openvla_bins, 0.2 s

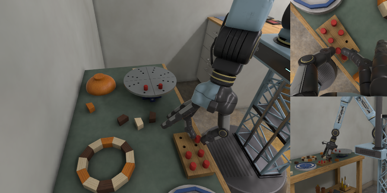R 168 120 512, -19 89 41, -85 -36 38, 13, tips 0 -20 176, 30 106 171, 0 16 178, -30 111 168. Base. Camera 490, -1 -78 -63

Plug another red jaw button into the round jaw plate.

120 101 120 128 134 133 0 128 128 128 128 128 128 128 129 128 128 124 130 128 128 128
